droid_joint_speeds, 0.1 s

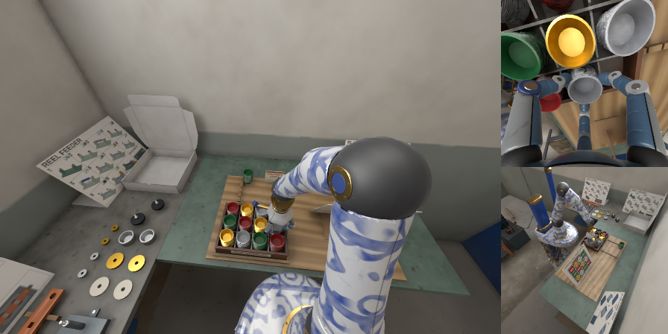R joints -11 15 5 134 -9 27 67, 395 80 908, 10 -2 -100, 71 -70 8, 45, tips 0 -31 146, 27 16 146, -25 15 146. Torso joints 537. Base. Camera 23 158 1567, 73 6 -68, 8 -100 0

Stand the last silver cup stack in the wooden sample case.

[-0.01, 0.02, -0.01, 0.00, -0.01, -0.02, 0.01, 0.68, 0.000, -0.052, 0.010, 0.073, 0.033, 0.012, -0.062, 0.036, 0.011, 0.000, 0.000, 0.000, 0.00]
